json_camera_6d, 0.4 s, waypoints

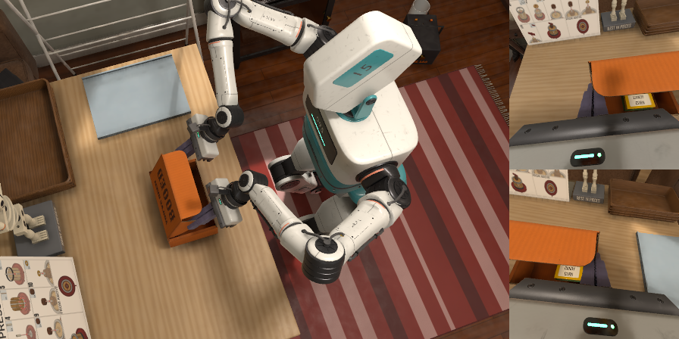R -244 -27 1547, -68 44 58, -29 -89 34, 2. L -178 156 1480, -68 47 57, -35 -88 31, 2. Base. Camera 1588, 4 -35 -93
{"right": {"position": [-0.244, -0.027, 1.547], "rotation": [-0.667, -0.063, -0.742, -0.293, -0.893, 0.340], "gripper": 0.002}, "left": {"position": [-0.178, 0.156, 1.480], "rotation": [-0.648, -0.013, -0.761, -0.347, -0.885, 0.311], "gripper": 0.002}, "base": [0.000, 0.000, 0.000]}

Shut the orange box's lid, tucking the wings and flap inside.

{"right": {"position": [-0.232, -0.022, 1.574], "rotation": [-0.467, -0.184, -0.865, -0.295, -0.890, 0.349], "gripper": 0.000}, "left": {"position": [-0.166, 0.162, 1.506], "rotation": [-0.445, -0.126, -0.887, -0.351, -0.886, 0.302], "gripper": 0.000}, "base": [0.000, 0.000, 0.000]}
